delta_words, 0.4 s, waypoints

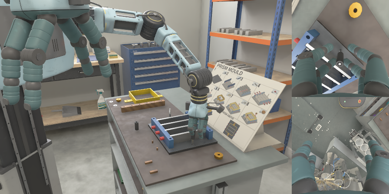R -111 84 288, 0 100 0, 46 0 89, 112, tips 19 -66 131, 19 66 131, -19 66 131, -19 -66 131. L 189 453 759, 3 100 3, -45 4 -89, 28, tips 18 23 131, 19 -22 131, -19 -15 130, -19 13 130. Base. Camera 539, -1 37 93, 100 3 0

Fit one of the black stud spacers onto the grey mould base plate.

R right 1 tipaway 0 L down 14 tipaway 0 open 1t500500500i500499500m500512496r500487495 B500500500
